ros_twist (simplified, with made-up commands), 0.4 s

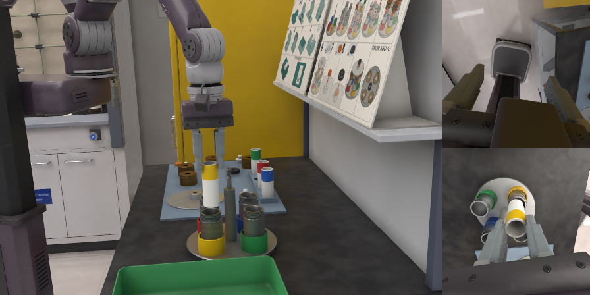R -186 -587 204, 1 0 -100, -41 91 0, 30. L 412 4 232, 0 0 -100, 0 -100 0, 94. Base. Camera -1024 -873 442, 93 29 -23, 29 -96 -4

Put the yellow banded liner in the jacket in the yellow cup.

right_twist: {linear: {x: 0.004, y: 0.008, z: -0.034}, angular: {x: 0.00, y: 0.00, z: -0.02}}
right_gripper: {position: 0.020}
left_twist: {linear: {x: 0.000, y: 0.000, z: 0.000}, angular: {x: 0.00, y: 0.00, z: 0.00}}
left_gripper: {position: 0.094}
cmd_vel: {linear: {x: 0.000, y: 0.000}, angular: {z: 0.000}}
